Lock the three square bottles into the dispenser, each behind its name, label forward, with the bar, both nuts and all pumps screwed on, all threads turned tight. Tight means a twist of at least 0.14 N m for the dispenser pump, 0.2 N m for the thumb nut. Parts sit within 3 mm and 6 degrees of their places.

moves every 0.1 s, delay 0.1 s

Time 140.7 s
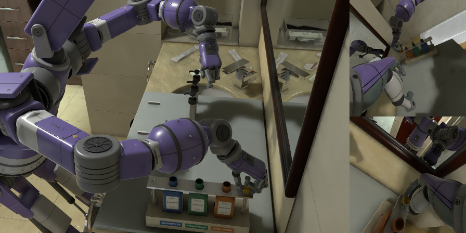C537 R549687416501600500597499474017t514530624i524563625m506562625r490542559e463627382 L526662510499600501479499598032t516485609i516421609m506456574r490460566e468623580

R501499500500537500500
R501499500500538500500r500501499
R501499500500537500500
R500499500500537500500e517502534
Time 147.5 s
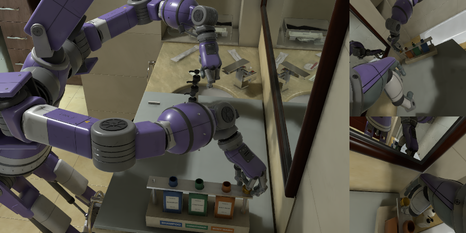C537 R550685416500600499588499452033t514523625i524570625m506571625r490542559e465625384 L526662510499600501479499598032t516485609i516421609m506456574r490460566e468623580

R500500500501453501500r500499505
R500500500500456500500r500499504
R500500499501458500500r500499503
R500501499501460500500
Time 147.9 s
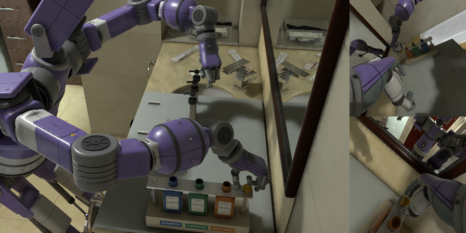C537 R549685416500600499599500517034t514522624i524571625m506571625r490540565e460628377 L526662510499600501479499598032t516485609i516421609m506456574r490460566e468623580

R501501500501460500500
R501500500500459500500
R501500500500457500500
R500501500500459500500
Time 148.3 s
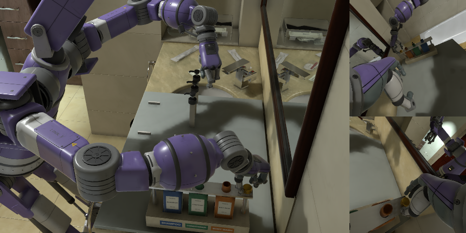C537 R550685416500600499573500569034t514522624i524571625m506571625r490540566e464636382 L526662510500600501479499598032t516485609i516421609m506456574r490460566e468623580

R499501501500474500500
R499500501500490500500
hold
R500500499
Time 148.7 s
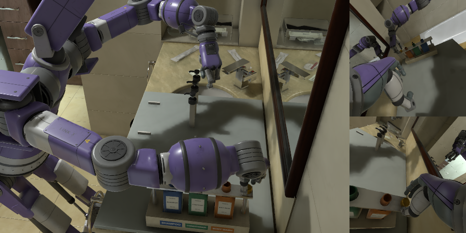C537 R550685416500600500548500588034t514522624i524571625m506571625r490540566e468637388 L526662510499600501479499598032t516485609i516421609m506456574r490460566e468623580

hold
R501501500t501504500i500498500m500496500
R501502500t501506500i500496500m500495500
R501503500m500495500
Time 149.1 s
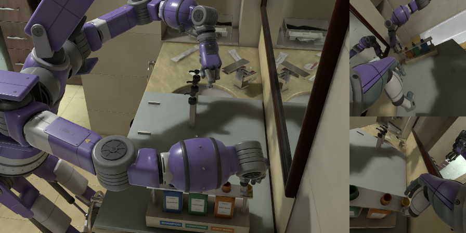C537 R550686416500600500548500588031t515524624i524570625m506569625r490540566e468637389 L526662510499600501479499598032t516485609i516421609m506456574r490460566e468623580

Rt500505500i500496500m500495500
R500501500t500499500i500496500m500495500
Rt500499500m500495500
R500501500499502500500i500496501m500497500
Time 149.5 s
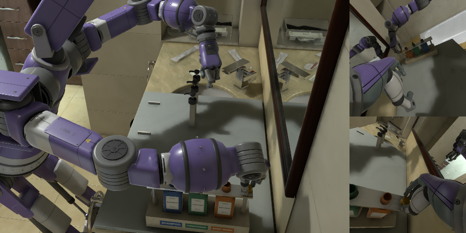C537 R550686416500600500548500588023t515527625i524565625m506564626r490540566e468637389 L526662510499600501479499598032t516485609i516421609m506456574r490460566e468623580

R500500500499507500500i500496501m500500499
R500500499500514500500i500495500
R500500499500524500500i500493500
R500500499500532500500t500506499i499496499m500497500
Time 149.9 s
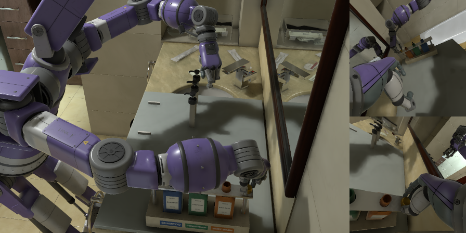C537 R550686416500600499561501579022t515526625i524562626m506563625r490540566e464637383 L526662510499600501479499598032t516485609i516421609m506456574r490460566e468623580

R500500499501536500500t501511498i498494498m500494499r500501498
R500501499501536499500t501516496i498493497m499492498r500500497
R500500499500536499500i498492497e493483492
R500500499500536500500r500500497
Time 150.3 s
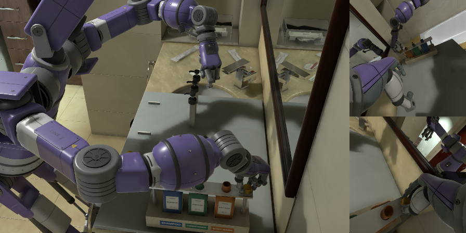C537 R550687416500600499592500540018t515528624i524561626m506562625r490540564e460632377 L526662510499600501479499598032t516485609i516421609m506456574r490460566e468623580

R500500499500537500500r500500497
R500499499500537500500
R500499499500537500500r500501497e511493514
R500500499500537499500
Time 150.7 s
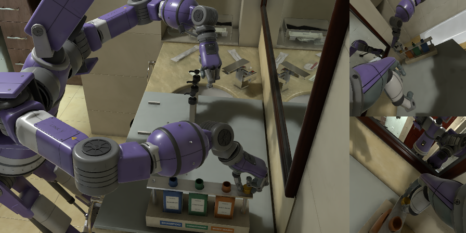C537 R550687416500600500599500487018t515528624i524561626m506562625r490540561e462628380 L526662510499600501479499598032t516485609i516421609m506456574r490460566e468623580

R500499499500537499500
R500499500500536500500t501513496m500494497r500501497e516496525
R500500500500536500500t500511497
R500499500500536500500t500509498i499494498m501496498
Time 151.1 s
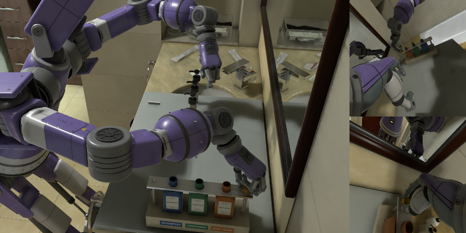C537 R550687416500600500578500438018t515528624i524561626m506561625r490542558e469627390 L526662510499600501479499598032t516485609i516421609m506456574r490460566e468623580

R500499500500536500500r500501499
R499499500499532500500
R499499501499520500500
hold
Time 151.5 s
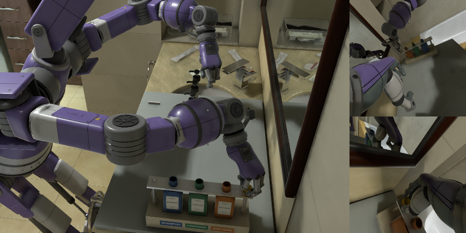C537 R550687416500600499540499408018t514528624i524560626m507562625r490543556e474629402 L526662510499600501479499598032t516485609i516421609m506456574r490460566e468623580

Rt502511497m499494497
Rt502509498m499494498
Rt501506499i499496499m500496499
R500498500t500502500i500499500m501499500
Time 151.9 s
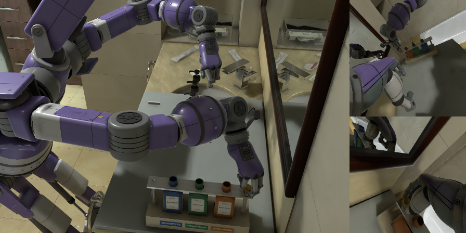C537 R550687416500600499538499407018t514528624i524561626m506562625r490543556e475629403 L526662510499600501479499598032t516485609i516421609m506456574r490460566e468623580

R500497500500498500500t499499500i500501500m501501500e499493499
R500497500500491500500t500499500i500501500m500502500e497492492
R500498500500482500500t500498500i500502500
R500500500501469501500t500498500i500502500m500502500
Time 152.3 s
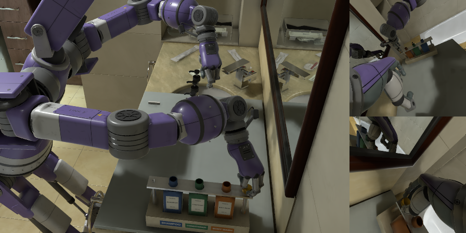C537 R550686416500600499546499411022t514526625i525562626m507564626r490543556e473627399 L526662510499600501479499598032t516485609i516421609m506456574r490460566e468623580

R500500500501458501500t500494500i500508500m500506500r500499502
R500500500500453500500t500496499i499508499m500507499r500499505
R499500499500452500500r500497506e477500464
R499500500501452500500t501500500m500502500r500498506
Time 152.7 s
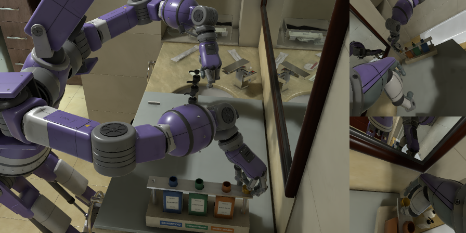C537 R550686416500600499589500453033t514522624i524570626m507570625r490542559e465627384 L526662510499600501479499598032t516485609i516421609m506456574r490460566e468623580

R500500500501453500500r500499505
R500500499501455500500
R501500498501457500500r500500502
R501500499501458500500
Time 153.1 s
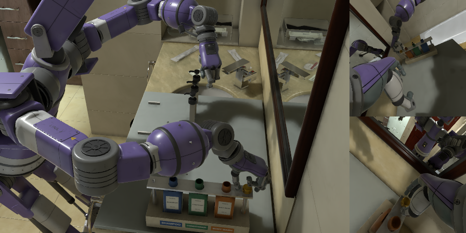C537 R550686416500600499598501519035t515522625i524571625m507571625r490540565e460631377 L526662510499600501479499598032t516485609i516421609m506456574r490460566e468623580

R501501500500459500500
R500501500500457500500
R500500500500457501500
R500500500500463500500
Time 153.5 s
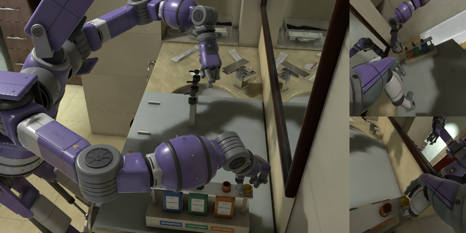C537 R550686416500600499570501572034t515522625i524571625m507571625r490540566e465637384 L526662510500600501479499598032t516485609i516421609m506456574r490460566e468623580

R500500501500479500500
R500500500500493500500
hold
hold
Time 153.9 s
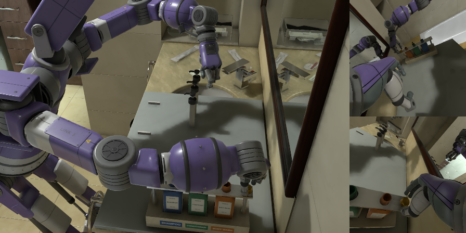C537 R550686416500600500548500588034t515522625i524571625m507571625r490540566e468638389 L526662510499600501479499598032t516485609i516421609m506456574r490460566e468623580

R500502500t500505500i500496500m500495500
R500503500t500506500
R499503499i500496500m500494500
Rt500505500i500496500m500494500
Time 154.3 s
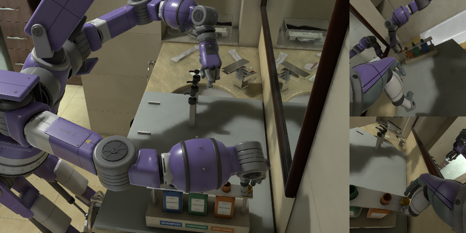C537 R550686416500600500548501588026t515526625i524568625m507567626r490540566e468638389 L526662510499600501479499598032t516485609i516421609m506456574r490460566e468623580

R500500500t500505500i500496500m500494500
R500500501500501500500t500505500i500496500m500494500
R500500500500506500500t500500499i500496500m500500499e496496492
R500500500500512500500t500500499i500495500
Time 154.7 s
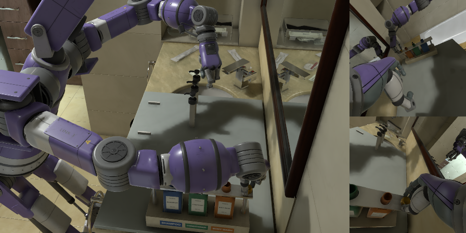C537 R550687416500600499550500587020t515528625i524564625m507563626r490540566e467638388 L526662510499600501479499598032t516485609i516421609m506456574r490460566e468623580

R500500499500523500500t501505499i499500500m499496499
R500500499500532500500t501511498i499498499m499493498r500500499
R499500500500535499500t502515497i499497498m499492498r500500497
R500499501500536499500t502514496i499494498m500492497e489483486
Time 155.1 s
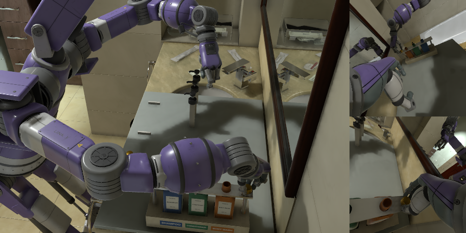C537 R550687415499600499578501563019t514529625i524564626m506562626r490540565e461635379 L526662510499600501479499598032t516485609i516421609m506456574r490460566e468623580

R500499501501536499500t502515496i499493498r500500497
R500499501501536500500m500492497r500500497
R500499501501537500500
R500499501500537500500r500501497e506488509
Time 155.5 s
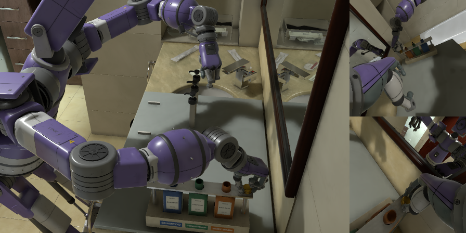C537 R550687415500600499599500515018t514530625i524563625m506562626r490540561e460629377 L526662510499600501479499598032t516485609i516421609m506456574r490460566e468623580

R501499501500537499500
R501499501500537500500i499493498m500491497r500501497
R501499501500537500500e516495523
R501499501500537500500
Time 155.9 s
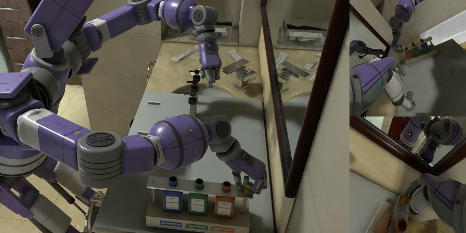C537 R550687416500600500593500463018t514530625i524563625m507562626r490541558e465626384 L526661510499600501479499598032t516485609i516421609m506456574r490460566e468623580

R501499501500537500500r500501499
R501499501500537500500
R501499501500538500500
R501499501500535500500i499495498r500501499e516503536
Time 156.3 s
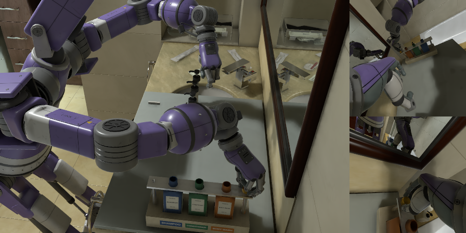C537 R550687416500600500561500421018t513529625i524562625m507561626r490542557e472627396 L526661510500600501479499598032t516485609i516421609m506456574r490460566e468623580

R500499501499523500500
hold
hold
R501498500t503512497i499496499m499494497
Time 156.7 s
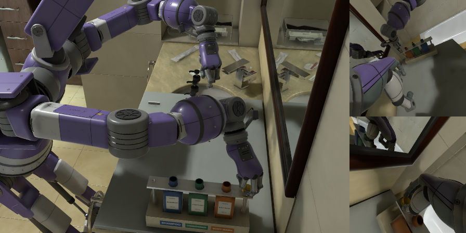C537 R549687416501600499538499408018t513529625i524563625m507561626r490543556e474627402 L526662510499600501479499598032t516485609i516421609m506456574r490460566e468623580

R501497500501499501500t501504499i500499500m500498499
R501497500501493501500t500499500i500501500m500501500
R500497500500484500500t500499500i500501500m500501500
R500498500500470500500t500499500i500502500m500502500
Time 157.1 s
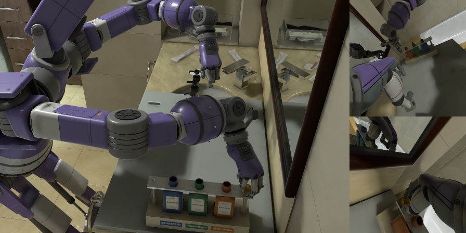C537 R550686416500600499545499411021t513527625i524564625m507563626r490543556e473627399 L526662510499600501479499598032t516485609i516421609m506456574r490460566e468623580

R500499500500459501500t500499500i500503500m500502500e482494464
R499500500500453501500t500495499i500506500m500507499r500499502
R499500500501452501500t501494499i500507500m500509499r500499505
R499501500501452501500t501496499i500504500m500506499r501497506e479502470
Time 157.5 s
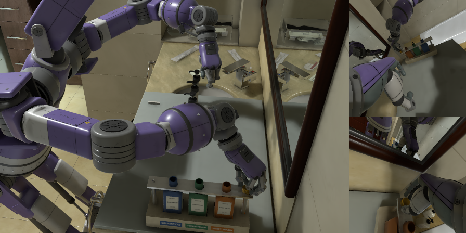C537 R550686416500600499588499452029t513524625i524568625m507568626r490542557e465626384 L526662510499600501479499598032t516485609i516421609m506456574r490460566e468623580

R500501500501453501500t501499500r500498506
R500500499501454500500r500499505
R500501499501457500500r500500504
R500500499501459500500t501501500
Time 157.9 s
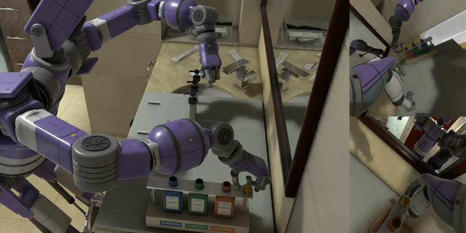C537 R549686416500600499599500517035t514522624i524571625m507572625r490540564e460629377 L526662510499600501479499598032t516485609i516421609m506456574r490460566e468623580

R501500500500459500500
R501500500500459500500
R500501500500458501500
R500501500500461501500
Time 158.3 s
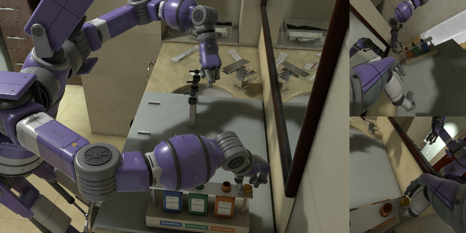C537 R550686416500600499571501570034t515522624i524571625m507572625r490540566e464636383 L526662510500600501479499598032t516485609i516421609m506456574r490460566e468623580

R500500501501476500500
hold
hold
hold
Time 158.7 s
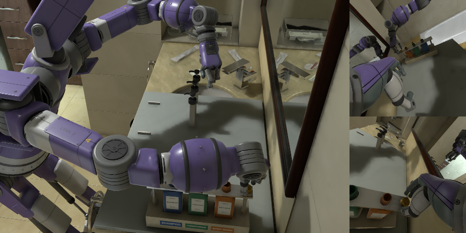C537 R550686416500600500548500588034t515522624i524571625m507572625r490540566e468637389 L526662510499600501479499598032t516485609i516421609m506456574r490460566e468623580

R500501500t500503500i500497500m500496500
R500503500t500504500i500496500m500495500
Rt500504500i500496500m500495500
Rt500504500i500496500m500495500
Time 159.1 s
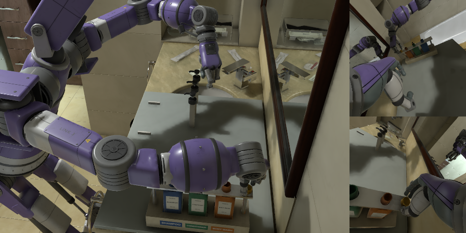C537 R550687416500600500548500588028t515525624i524568625m507568625r490540566e468638389 L526662510499600501479499598032t516485609i516421609m506456574r490460566e468623580

Rt500504500i500496500m500495500
R500500500499501500500i500496500m500495500
R500500500499506500500t500501500i500496500m499500500
R500500500500513500500t500499500i500498500
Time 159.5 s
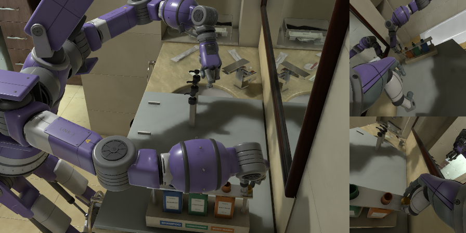C537 R550687416500600499549501587021t515528624i524564625m507564626r490540566e467637388 L526662510499600501479499598032t516485609i516421609m506456574r490460566e468623580

R500500499500523499500t500505499m500497499
R500500499500531499500t501511498i499497499m500494498r500500497
R500499500501535499500t501511497i499496498m500494498
R500499500501537500500t501511497i499494498m500494498r500500497
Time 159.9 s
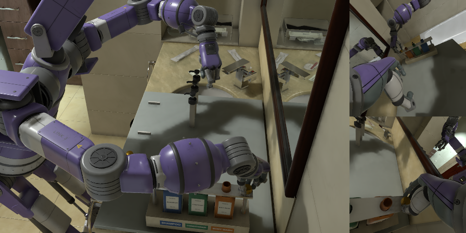C537 R550687416500600499577501563019t515529624i524564626m506563625r490540564e461635378 L526662510499600501479499598032t516485609i516421609m506456574r490460566e468623580

R500499500501537500500t501511497m500493498r500500497
R500499500500536499500t501512497i499493498m500493497
R500499500500536499500r500500497e502487503
R501499500501536500500r500501497
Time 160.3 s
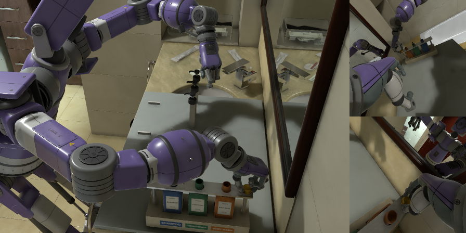C537 R549687416500600499599500515018t515530624i524563625m506563625r490540561e460630377 L526662510499600501479499598032t516485609i516421609m506456574r490460566e468623580

R501499500501537500500i498494498
R500499500500537500500
R500499500500537500500r500501498e516495522
R500499500500536500500
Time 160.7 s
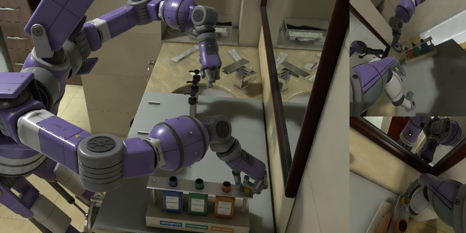C537 R550687416500600500593500463018t515530624i524563625m506563625r490541558e465628384 L526662510499600501479499598032t516485609i516421609m506456574r490460566e468623580

R500498500499537499500
R500499500499536500500t502512496m500494498r500501499
R500499500500537500500e517502534
R500499500500534500500
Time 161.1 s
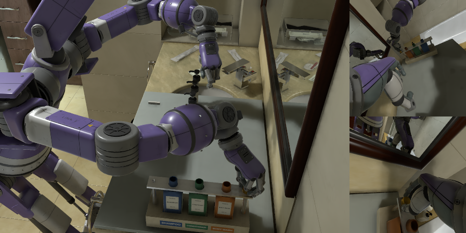C537 R550687416500600500560500420018t515529624i524563625m506562625r490542556e472629397 L526662510499600501479499598032t516485609i516421609m506456574r490460566e468623580

R500498500499520500500
R500499500500508500500
hold
hold
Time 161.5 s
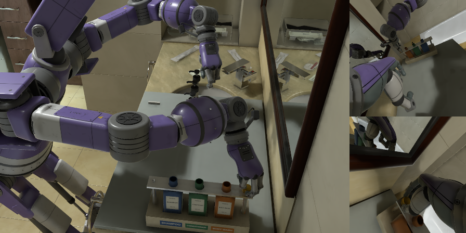C537 R550687416500600500537500407018t515529624i524563625m506562625r490543556e474630402 L526662510499600501479499598032t516485609i516421609m506456574r490460566e468623580

R500497500t501510498i499496499m500496498
R500496500499498500500t500503500i500499500m500499500
R500496500500492500500t500499500i500501500m500501500
R500497500500483500500t500499500i500501500m500501500
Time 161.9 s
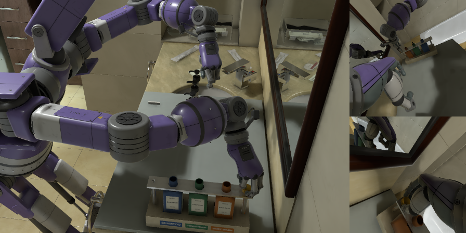C537 R550686416500600499540499408020t515528624i524563625m506563626r490543556e474629401 L526662510499600501479499598032t516485609i516421609m506456574r490460566e468623580

R500499500500470500500t500499499i500502499m500502499e487494471
R500501500500458500500t500498500i500503500m500502500
R499501500500454501500t500494500i500506500m500507500r500499502e478496462
R499501500501453501500r500499505
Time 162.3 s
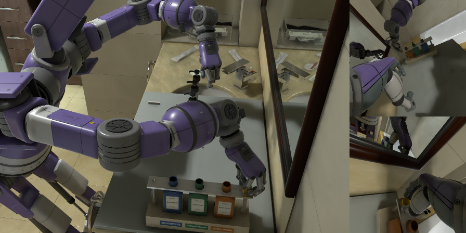C537 R550686416500600499578499437024t515526624i524566625m506566625r490543556e467627387 L526662510499600501479499598032t516485609i516421609m506456574r490460566e468623580

R500500500501452500500t500497500r500499505
R499501500501452500500i500502500r500499506
R499501499501455500500r500499505e488506484
R500500499501457500500r500499504
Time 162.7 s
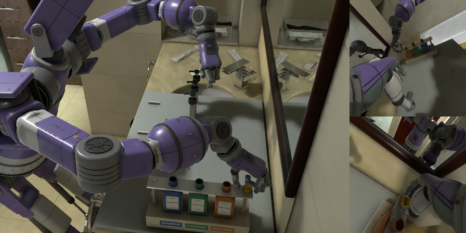C537 R549686416500600499600500502034t515522624i524571625m506571625r490541563e460629377 L526662510499600501479499598032t516485609i516421609m506456574r490460566e468623580

R501500500500459500500
R501501500500459500500
R501501500501458501500r500500501
R500501500500457501500
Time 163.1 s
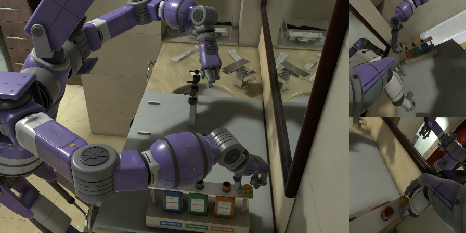C537 R550686416500600499581501559034t515522624i524571625m506571625r490540565e462635380 L526662510500600501479499598032t516485609i516421609m506456574r490460566e468623580

R500500501500462500500
R500500501500477500500
hold
hold
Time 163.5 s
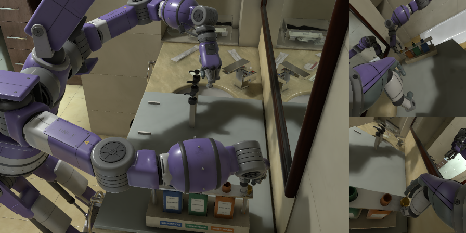C537 R550686416500600500548500588034t515522624i524571625m506571625r490540566e468638389 L526662510499600501479499598032t516485609i516421609m506456574r490460566e468623580

hold
R500502500t500504500i500497500m500495500
R500503500501500499500i500496500
Rt500504500m500495500
